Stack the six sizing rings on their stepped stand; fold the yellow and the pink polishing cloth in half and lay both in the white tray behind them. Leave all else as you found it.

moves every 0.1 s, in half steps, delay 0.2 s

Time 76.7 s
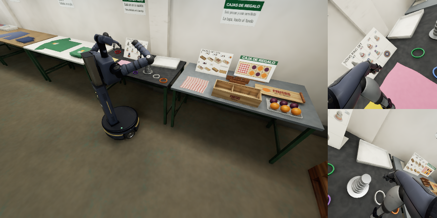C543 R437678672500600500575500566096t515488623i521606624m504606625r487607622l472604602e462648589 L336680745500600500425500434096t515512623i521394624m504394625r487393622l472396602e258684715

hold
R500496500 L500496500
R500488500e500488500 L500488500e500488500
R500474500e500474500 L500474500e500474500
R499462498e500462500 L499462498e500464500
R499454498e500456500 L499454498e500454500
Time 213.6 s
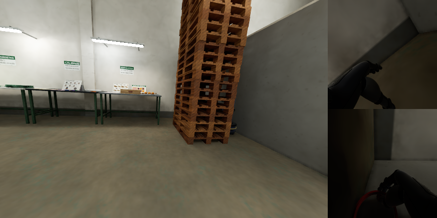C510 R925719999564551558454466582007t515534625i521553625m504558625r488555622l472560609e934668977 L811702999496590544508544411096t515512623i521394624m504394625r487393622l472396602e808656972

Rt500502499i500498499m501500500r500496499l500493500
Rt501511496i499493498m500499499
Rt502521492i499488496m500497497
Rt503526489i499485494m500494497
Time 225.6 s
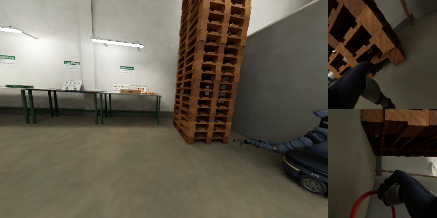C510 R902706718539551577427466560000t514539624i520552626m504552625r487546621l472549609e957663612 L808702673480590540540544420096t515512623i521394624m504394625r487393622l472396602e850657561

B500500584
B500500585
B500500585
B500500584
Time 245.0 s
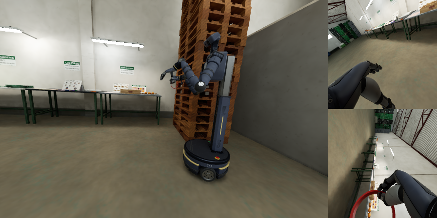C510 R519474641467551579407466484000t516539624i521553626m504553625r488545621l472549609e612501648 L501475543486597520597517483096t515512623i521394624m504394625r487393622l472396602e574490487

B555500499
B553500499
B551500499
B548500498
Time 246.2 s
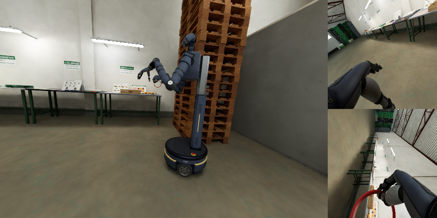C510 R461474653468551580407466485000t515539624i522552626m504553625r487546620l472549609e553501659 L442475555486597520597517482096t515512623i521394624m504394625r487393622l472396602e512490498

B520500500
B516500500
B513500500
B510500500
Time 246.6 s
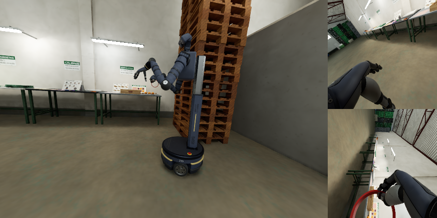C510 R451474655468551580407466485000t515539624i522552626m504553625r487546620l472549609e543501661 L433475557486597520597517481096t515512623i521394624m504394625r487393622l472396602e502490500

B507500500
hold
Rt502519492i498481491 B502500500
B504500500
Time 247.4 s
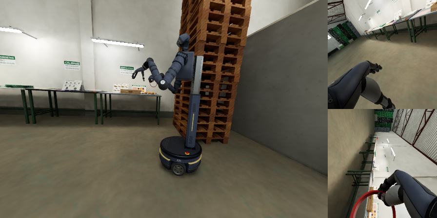C510 R445474656468551580407466485000t515539624i520552626m504553625r487546620l472549609e535501662 L427475558486597520597518481096t515512623i521394624m504394625r487393622l472396602e495490502

B522500500
B525500499
B529500499
B533500499
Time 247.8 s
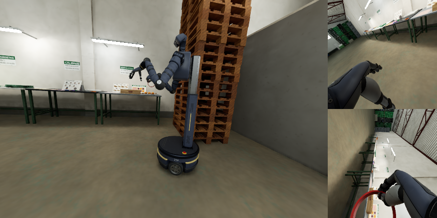C510 R438474658468551580407466485000t514539624i520552626m504553625r487547621l472549609e529501663 L419475560486597520597518481096t515512623i521394624m504394625r487393622l472396602e488490503

B536500500
B538500500
B541500500
B545500499
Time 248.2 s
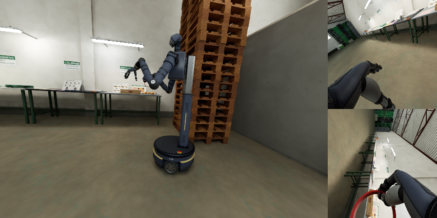C510 R424474661468551580407466485000t514539624i520552626m504553625r487547621l472549609e516501666 L405475563486597520597518481096t515512623i521394624m504394625r487393622l472396602e475490506

B548500499
B551500499
B553500499
Ri499481491r501498499 B556500499
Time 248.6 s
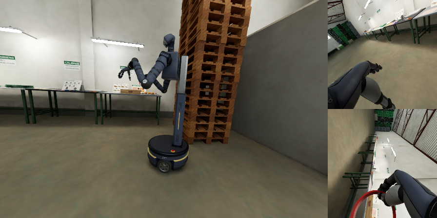C510 R405474665469551580407466485000t514539624i520552626m504553625r487547621l472549609e497501670 L386475567486597520597518481096t515512623i521394624m504394625r487393622l472396602e456490509

B559500499
B561500499
Rt504520492i497483492 B563500499
B565500499
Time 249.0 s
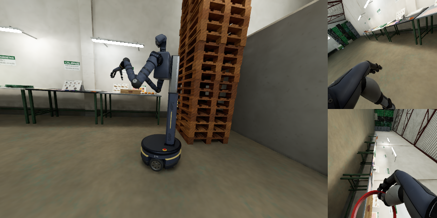C510 R381474669469551580407466486000t515538624i522551626m504553625r488547621l472549609e474501674 L362475572486597520597518481096t515512623i521394624m504394625r487393622l472396602e433490514

B567500500
Ri496485493r500497498 B569500500
B570500499
B572500499
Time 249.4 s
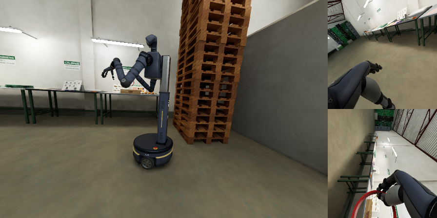C510 R354474675469551580407466486000t516538624i524551626m504553625r488547621l472549609e447501680 L334475577486597520597518481096t515512623i521394624m504394625r487393622l472396602e406490520

B573500499
Rm500496498r501499500 B574500499
B575500499
B577500499
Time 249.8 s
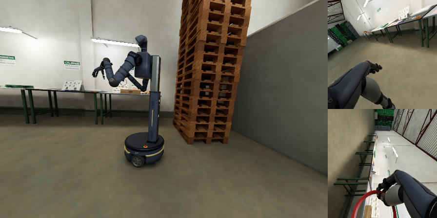C510 R324474681469551580407466486000t516538624i525551625m504553625r487546620l472549609e418501686 L304475584487597520596517480096t515512623i521394624m504394625r487393622l472396602e376490526

B577499499
Ri494485493r500497498 B578499499
B578500500
B578500501
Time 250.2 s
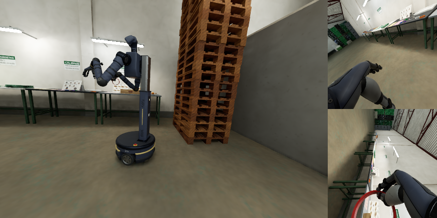C510 R292474689470551580407466487000t516538624i525551625m504553625r488546621l472549609e386501692 L272475591487597520596517480096t515512623i521394624m504394625r487393622l472396602e343490533

B578500499
B578500499
B578500499
Rt501521492i492485493r501498499 B577500499
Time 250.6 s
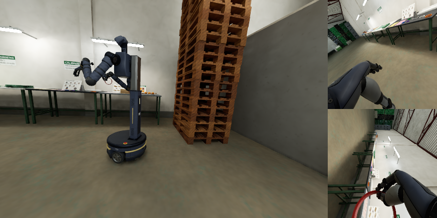C510 R259474695470551580407466487000t517538624i527550625m504553625r487545621l472549609e354501699 L239475598487597520596517480096t515512623i521394624m504394625r487393622l472396602e310490539

B577500499
Ri493483492 B576500499
Ri496480490 B575500499
B573500499
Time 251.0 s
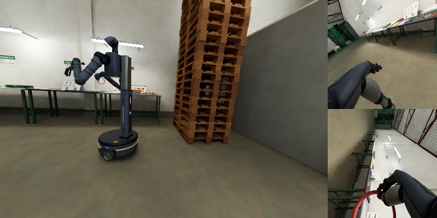C510 R227474702470551581407466487000t515539624i522552626m504553625r488545620l472549609e321501706 L207475605487597520596517480096t515512623i521394624m504394625r487393622l472396602e278490546

B572500499
B571500499
B570500499
B568500499
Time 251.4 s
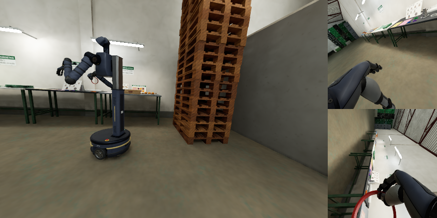C510 R197474709470551581407466487000t515538624i522551626m504552625r488545620l472549609e291501712 L176475612487597520596517479096t515512623i521394624m504394625r487393622l472396602e247490553

B566500499
B563500499
B561500499
B559500499
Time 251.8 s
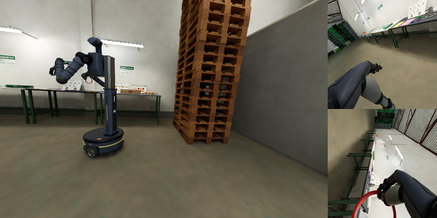C510 R165474716470551581407466487000t515538624i522551626m504552625r488545620l472549609e256501720 L144475619487597520596517479096t515512623i521394624m504394625r487393622l472396602e211490561

B557500499
B554500500
B552500500
B549500499
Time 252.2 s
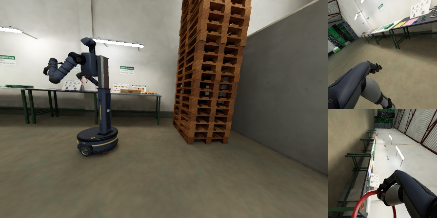C510 R144474721471551581407466488000t515538624i522551626m504552625r488545620l472549609e238501724 L123475624487597520596517479096t515512623i521394624m504394625r487393622l472396602e193490565

B546500499
B543500499
B540500500
B536500500
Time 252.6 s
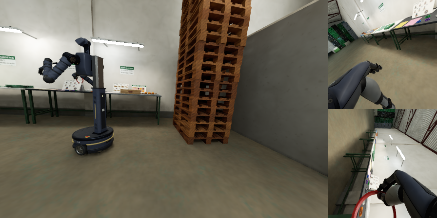C510 R124474726471551581407466488000t515538624i522551626m504552625r488545620l472549609e217501728 L103475628487597521596517479096t515512623i521394624m504394625r487393622l472396602e172490569

B533500500
B530500499
B527500499
B523500500
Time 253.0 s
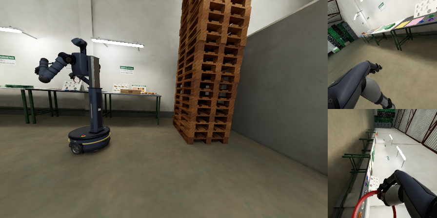C510 R110474729471551581407466488000t515538624i522551626m504552625r488545620l472549609e202501732 L088475632487597521596517479096t515512623i521394624m504394625r487393622l472396602e157490573

Rt504521492i497480490r501500500 B520500500
B516500500
B513500500
B509500500
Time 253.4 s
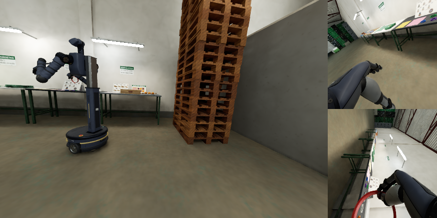C510 R100474731471551581407466488000t515538624i522551626m504552625r488546621l472549609e190501734 L078475634487597521596517478096t515512623i521394624m504394625r487393622l472396602e145490576

B506500500
hold
hold
hold
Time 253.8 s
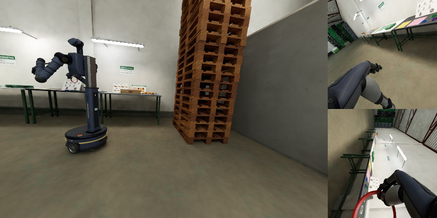C510 R097474732471551581407466488000t515538624i522551626m504552625r488546621l472549609e187501735 L075475635487597521596517478096t515512623i521394624m504394625r487393622l472396602e142490576

B503500499
B509500497
B518500493
B527500489
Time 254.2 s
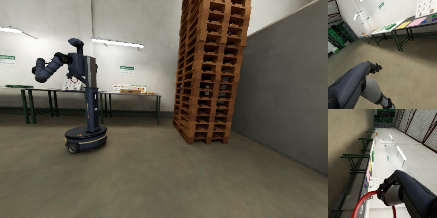C510 R096474732471551581407466488000t515538624i522551626m504552625r488546621l472549609e186501736 L075475635487597521596518478096t515512623i521394624m504394625r487393622l472396602e140490577

B536499485
B544499482
B552499481
B558499479
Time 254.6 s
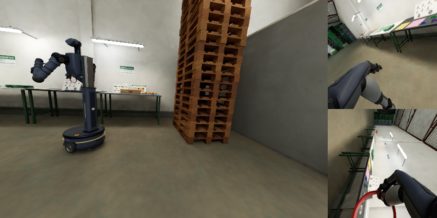C510 R087474739474551582406466492000t515538624i522551626m504552625r488546621l472549609e179501738 L062475643488597521595518475096t515512623i521394624m504394625r487393622l472396602e129490581

B563499476
B566498474
R500500502 B569498473
L500500504 B571498473
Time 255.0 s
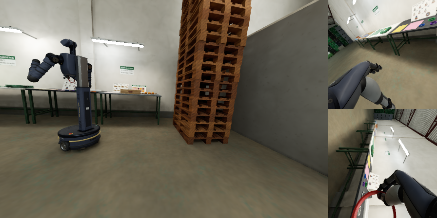C510 R068474753479551583406466497000t515538624i522551626m504552625r488546621l472549609e161501746 L037475659489597522593518469096t515512623i521394624m504394625r487393622l472396602e101490592

B572498474
B570498474
B568498475
B564499476
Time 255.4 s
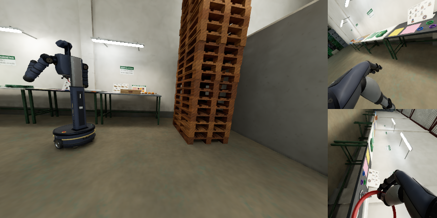C510 R048474773486551585406466505000t515538624i522551626m504552625r488546621l472549609e140501758 L008475681491597523590517461096t515512623i521394624m504394625r487393622l472396602e067490609

B560499478
B554499479
B548499480
L504498496 B540499485
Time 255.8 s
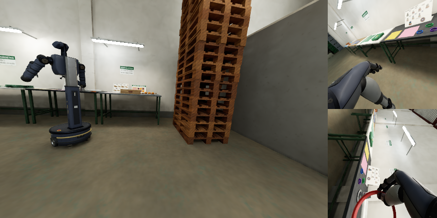C510 R030474791492551586407466512000t515538624i522551626m504552625r488546621l472549609e120501769 L000475702493597523588517455096t515512623i521394624m504394625r487393622l472396602e037490627

B532499488
B523500492
B513500496
R502498496 B506500498
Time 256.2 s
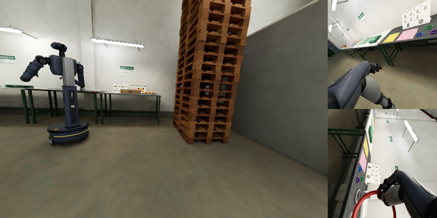C510 R021474803496551586407466516000t515538624i522551626m504552625r488546621l472549609e109501778 L000475716494597523585517451096t515512623i521394624m504394625r487393622l472396602e019490639

B506500496
B513500491
B523499486
B533499482
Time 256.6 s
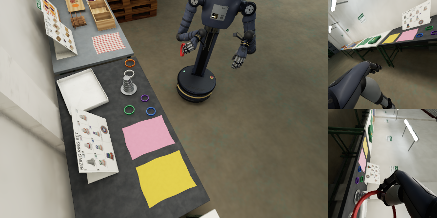C557 R555725534418551475507466406000t515538624i522551626m504552625r488546621l472549609e556752624 L651726508479597488526518595096t515512623i521394624m504394625r487393622l472396602e713741571

B541499479
R497502497 L497502495 B548499476
B555498471
B560498468
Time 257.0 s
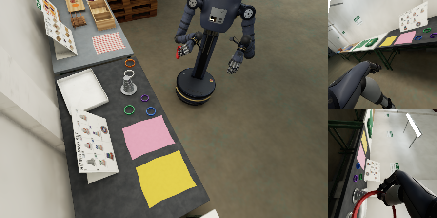C557 R543726524416551480502466406000t515538624i522551626m504552625r488546621l472549609e551752616 L638727492478597489532518593096t515512623i521394624m504394625r487393622l472396602e705741555

B565498466
B568498464
R498500499 L498500499 B570497461
B571497461
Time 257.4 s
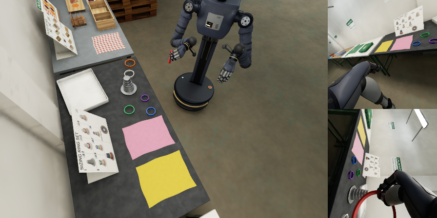C557 R524726509415551488493466406000t515538624i522551626m504552625r488546621l472549609e541752600 L615726468477597491541518590096t515512623i521394624m504394625r487393622l472396602e688741525

B571497463
B569498464
B566498465
B562498466
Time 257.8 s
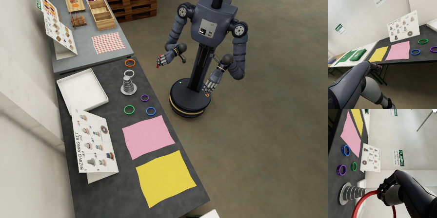C557 R499726494414551498482466408000t515538624i522551626m504552625r488546621l472549609e527752583 L584726443476597494551517584096t515512623i521394624m504394625r487393622l472396602e664741491

B557498468
B551498473
B544499478
B535499482
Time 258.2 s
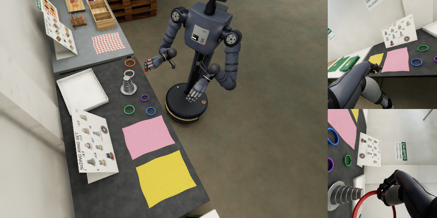C557 R477726484414551507473466410000t515538624i522551626m504552625r488546621l472549609e513752569 L557727424476597497559517579096t515512623i521394624m504394625r487393622l472396602e640741463

R506498502 L506498502 B527499486
B518499490
B509500496
hold
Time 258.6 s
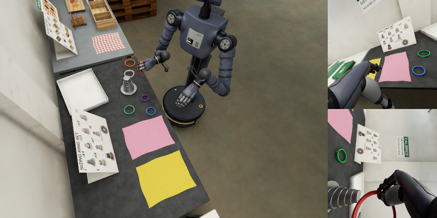C557 R465726479415551511468466412000t515538624i522551626m504552625r488546621l472549609e504752561 L541727415476597498563517576096t515512623i521394624m504394625r487393622l472396602e625741448

hold
hold
hold
hold
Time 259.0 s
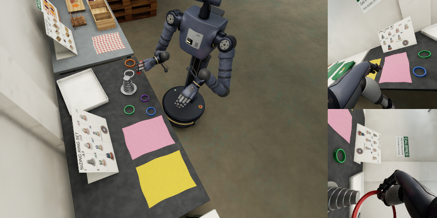C557 R464726478415551511468466412000t515538624i522551626m504552625r488546621l472549609e503752560 L541726414476597498563518575096t515512623i521394624m504394625r487393622l472396602e623741446

hold
hold
hold
hold
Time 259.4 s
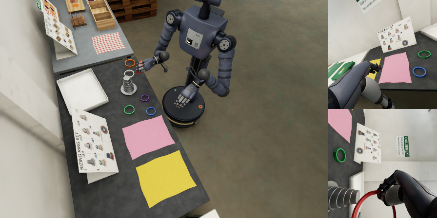C557 R464726478415551511468466412000t515538624i522551626m504552625r488546621l472549609e503752560 L540727414476597498563517575096t515512623i521394624m504394625r487393622l472396602e623741446

hold
R493506517494504492500
R484512533488508486500
R478516545483510480500
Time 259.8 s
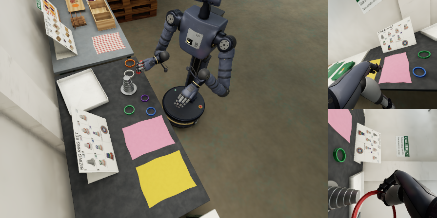C557 R464726479415552511467466412000t515538624i522551626m504552625r488546621l472549609e503752560 L540727414476597498564517575096t515512623i521394624m504394625r487393622l472396602e623741446

R472516548480512477500
R466518542479514474500
R461520532481514475500
R455522530481514475500
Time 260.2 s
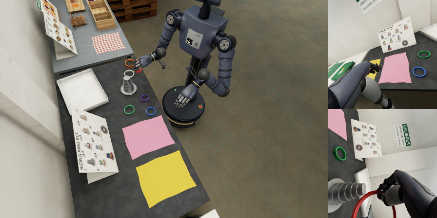C557 R459730488425566510455461420000t515538624i522551626m504552625r488546621l472549609e505753567 L540726414476597498564518575096t515512623i521394624m504394625r487393622l472396602e623741446

R451522535480514477500
R450524545480512477500e501498538
R453526550480512477500e501496542
R458528554479514474500e508498542
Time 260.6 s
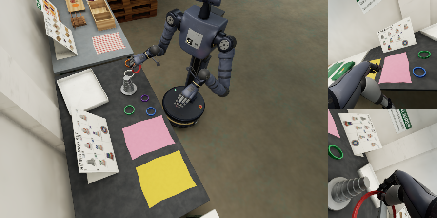C557 R450735495439579506440459431000t515538624i522551626m504552625r488546621l472549609e507754571 L540727414476597498564517575096t515512623i521394624m504394625r487393622l472396602e623741446

R460530555479514474500
R455530551480514477500
R447530542480512477500
R441532536481512475500
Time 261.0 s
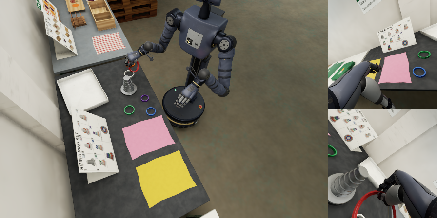C557 R441742506455589498426462444000t515538624i522551626m504552625r488546621l472549609e508753580 L540726414476597498564517575096t515512623i521394624m504394625r487393622l472396602e623741446

R435534532481514475500
R430536531480514477500
R428536528480514477500
R425536527480514477500
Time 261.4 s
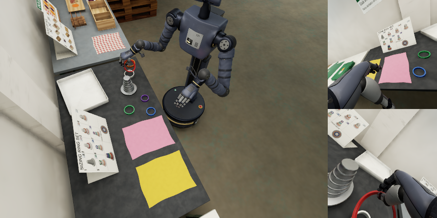C557 R428749513472595488415469457000t515538624i522551626m504553625r488546621l472549609e507752583 L540726414476597498564517575096t515512623i521394624m504394625r487393622l472396602e623741446

R421538524480512477500
R418542521480512477500
R414542519481514475500
R411542516480514477500
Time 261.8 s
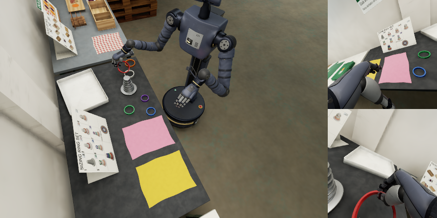C557 R410759518489596473406481470000t515538624i522551626m504553625r488546621l472549609e499750581 L540726414476597498564518575096t515512623i521394624m504394625r487393622l472396602e623741446

R408544513480512477500
R409546511480512477500
R410542512481512480500
R430534510486510485500t505521492m501496498r499500499
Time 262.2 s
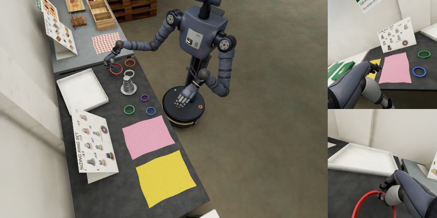C557 R394767521502592461402493480000t515538624i522551626m504553625r488546621l472549609e490746576 L540726414476597498563518575096t515512623i521394624m504394625r487393622l472396602e623741446

R454522507493508489500
R476510503497504495500
R489504501499502497500
hold
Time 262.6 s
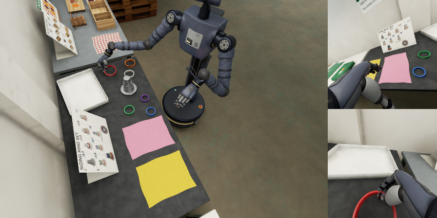C557 R381773522509587452401503487000t515538624i522551626m504553625r487547621l472549609e478739571 L540726414476597498564517575096t515512623i521394624m504394625r487393622l472396602e623741446

hold
hold
hold
R501512498499500497500
R501526496496502492500
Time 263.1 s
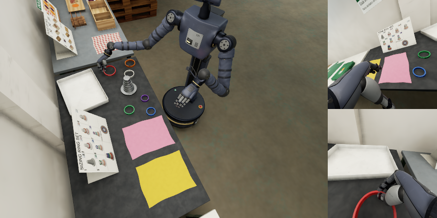C557 R380774522509587452401504487000t515538624i521551626m504553625r487547620l472549609e477738570 L540726414476597498564517575096t515512623i521394624m504394625r487393622l472396602e623741446

R501532496496502492500
R501530498497500495500
R500522500
R500512500501500498500
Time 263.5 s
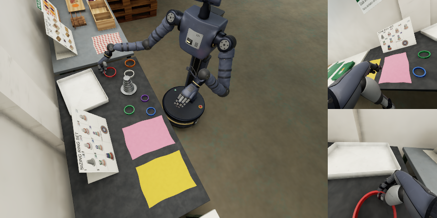C557 R380779521513586450401507488000t515538624i521551626m504553625r487547620l472549609e476737569 L540726414476597498564517575096t515512623i521394624m504394625r487393622l472396602e623741446

hold
hold
hold
Rt503511497i499490496m500498499
Rt500501500i500499500m500499500r500501500
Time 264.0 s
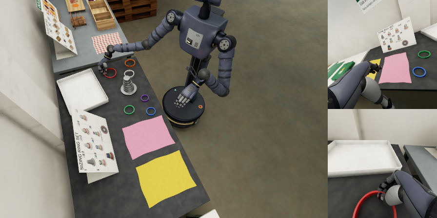C557 R380781521514585450401509487000t515538624i521551626m504553625r487547620l472549609e475737568 L540726414476597498564517575096t515512623i521394624m504394625r487393622l472396602e623741446

R502486501t500499500i500502500m500502500r500502500l500502500
R504470501i499500500m500501500r500501500l500501500
R511458504505498506500t500500499i500501499m500501499r500501500l500502500
R525456508510494509500t500499500i500502500m500502500r500502500l500503500
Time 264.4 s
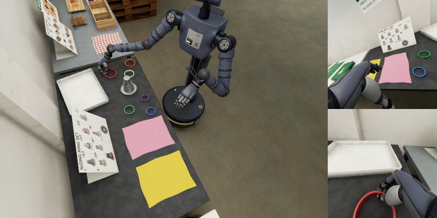C557 R381780521514585450401508487003t515536625i522552626m504554625r487549621l472550609e475737568 L540726414476597498564517575096t515512623i521394624m504394625r487393622l472396602e623741446

R545468512517488514500t501490499i500514500m500513500r499517501l500516500
R554482515522486517500t501479499i499523500m500520501r499525501l499521500
R546492512519488514500t501473499i499525500m500526500r499528501l501524501
R531496508512490510500t500473500i499526500m500524501r501527500l500526500
